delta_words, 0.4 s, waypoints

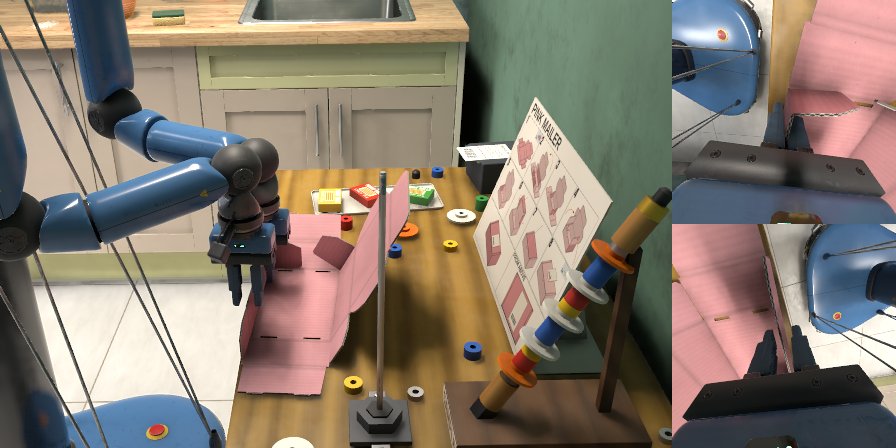R -153 688 1036, 1 100 1, -100 1 8, 24. L -140 738 1182, 1 100 0, 100 -1 -7, 7. Base. Camera 753, -1 48 88, 100 2 0

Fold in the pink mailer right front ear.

R left 9 up 31 near 14 tipaway 4 cw 18 close 24 L down 4 tipleft 1 close 7 B500500500
